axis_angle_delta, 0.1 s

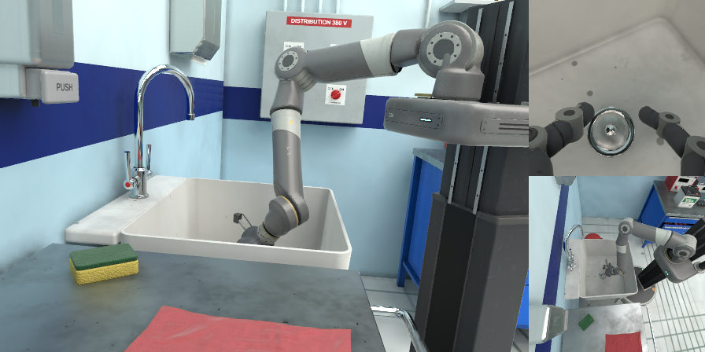R 479 -244 109, 39 -48 -79, -78 -63 0, 52, tips 0 -39 176, 30 122 159, 0 37 178, -30 122 159. Camera 697 801 620, -27 -94 -21, -96 26 6

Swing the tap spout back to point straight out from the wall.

position: 0.6 -2.2 4.9; rotation: 0.00 0.00 1.00 4.8; gripper: 5.3; thumb: 0.0 0.0 0.0; index: 0.0 0.3 -0.3; middle: 0.0 0.0 0.0; ring: 0.0 0.3 -0.3
